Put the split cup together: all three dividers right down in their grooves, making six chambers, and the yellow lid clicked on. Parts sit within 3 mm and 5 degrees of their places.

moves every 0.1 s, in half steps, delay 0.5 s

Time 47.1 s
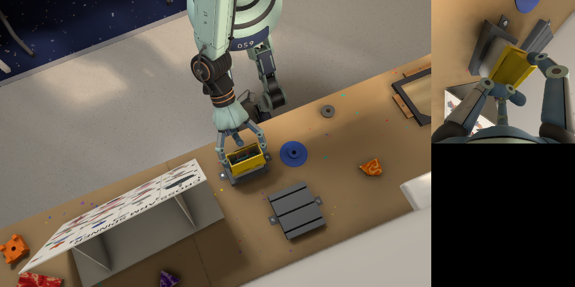C568 R500720330525576441529436429079t500528601i550527649m449528649e498594405

Rt500500501
hold
R503520495
R503504495
R503486495
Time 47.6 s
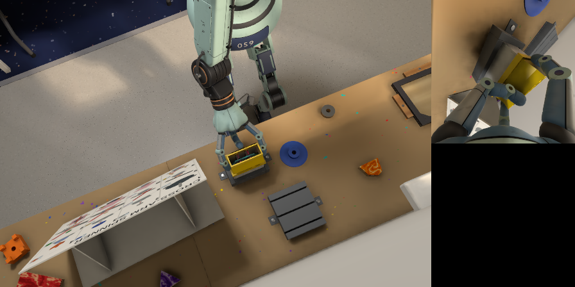C568 R500723330526575439529434431084t500528602i551533648m450534648e497597401

R503472495
R501466498
R500476500
R500490500
R500498500
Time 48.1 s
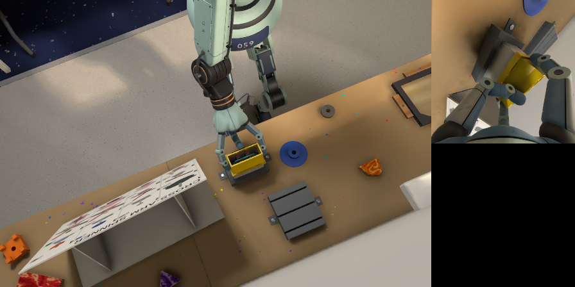C568 R500722330525576440529435430079t500528602i550527649m450528649e497596403

hold
hold
R500506500
R500514500
R500516500
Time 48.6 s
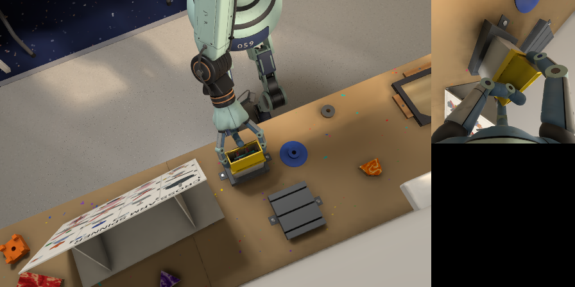C568 R500717330525577442529436429077t500528602i550523650m449524650e498593407

R499514502
R501508503
hold
R500500500
hold
R500500500i510506500m491505500
